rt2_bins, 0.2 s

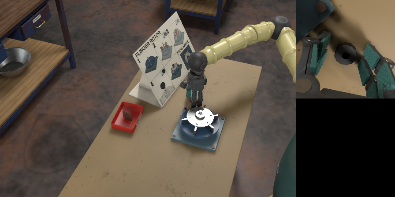R 623 -284 840, 0 0 -100, 58 -81 0, 61. Base. Camera 362 902 2030, 28 -66 -70, -93 -37 -2

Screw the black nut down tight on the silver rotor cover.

0 128 128 128 128 128 128 200 128 128 128
